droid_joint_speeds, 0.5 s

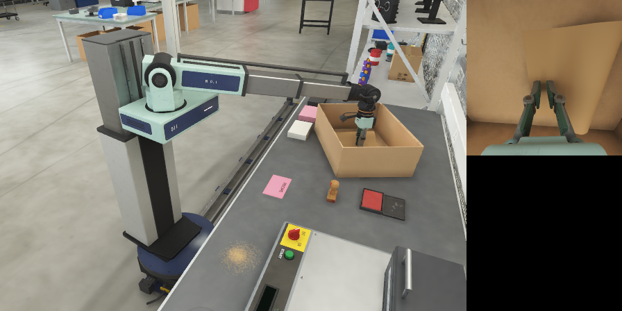R joints -40 81 200 191 -5 -82 7, 701 528 822, 5 -7 -100, -56 82 -9, 13. Torso joints 689. Base. Camera 922 -802 1558, -47 69 -55, 83 56 -1

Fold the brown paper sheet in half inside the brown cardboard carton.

[0.01, 0.00, 0.000, 0.000, 0.03, 0.00, -0.01, 0.86, 0.000, 0.000, 0.000, 0.000]
